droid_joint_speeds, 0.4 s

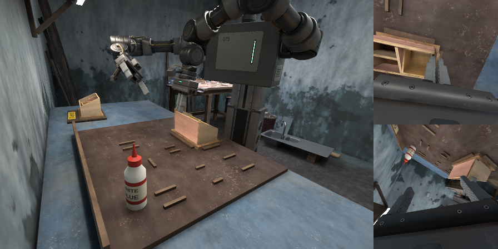R joints 82 56 -84 105 -35 21 27, 567 -183 201, 22 84 -50, -78 -16 -61, 104. L joints 109 -11 -113 101 -61 2 4, 457 -69 109, 20 -7 -98, -30 -96 1, 5. Torso joints 757. Base. Camera 990 380 292, -75 -57 -33, -62 78 5

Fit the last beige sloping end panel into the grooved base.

[0.00, 0.00, 0.00, 0.00, 0.00, 0.00, 0.00, 0.06, 0.00, 0.00, -0.01, -0.02, -0.01, 0.02, 0.00, 1.00, 0.000, 0.000, 0.000, 0.000]
